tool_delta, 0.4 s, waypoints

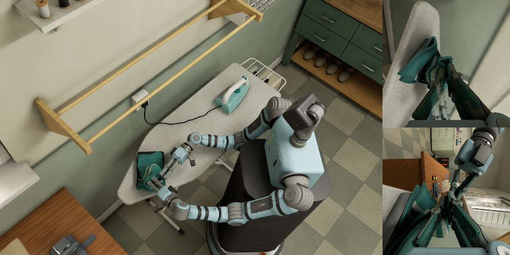R -11 1575 754, -60 17 -78, -10 -99 -14, 4. L -62 1567 708, -56 40 73, -49 -87 11, 5. Camera 2571, 6 84 54, 100 -7 0

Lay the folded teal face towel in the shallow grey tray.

R500500500500500500502 L501503500500500500513
